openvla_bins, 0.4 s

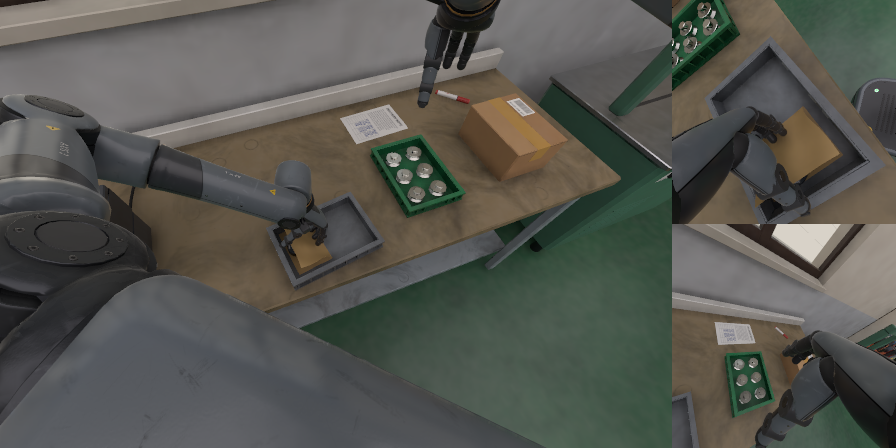R 159 -240 468, 0 51 86, 41 -78 47, 96, tips 17 -13 122, 29 106 123, 6 107 125, -18 107 121. L -91 45 761, -46 65 61, -75 8 -66, 89, tips 17 6 124, 28 -99 125, 6 -100 125, -17 -100 121. Camera 1545, 0 -51 -86

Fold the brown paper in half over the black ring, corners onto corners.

128 128 128 128 128 128 255 128 128 128 128 128 128 128 128 128 128 128 128 129 130 131 129 128 128 240 128 128 128 128 128 128 128 127 128 128 128 128
